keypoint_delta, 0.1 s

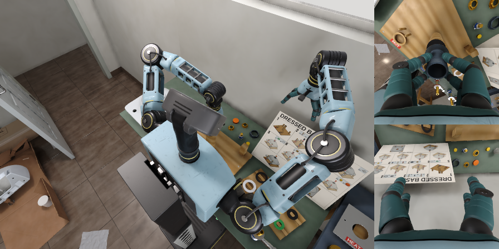R 427 621 513, 0 100 0, -66 0 75, 112, tips 19 -66 131, 19 66 131, -19 66 131, -19 -66 131. L 68 742 522, 0 100 0, 99 0 10, 16, tips 19 17 129, 19 -15 129, -19 -15 129, -19 16 129. Base. Camera 1013, -6 81 58, 100 7 0

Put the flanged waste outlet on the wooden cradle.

R500500500499500501499500501 L496505510486500499516500502t499481491i501531481m501530482r501468480 B500500500
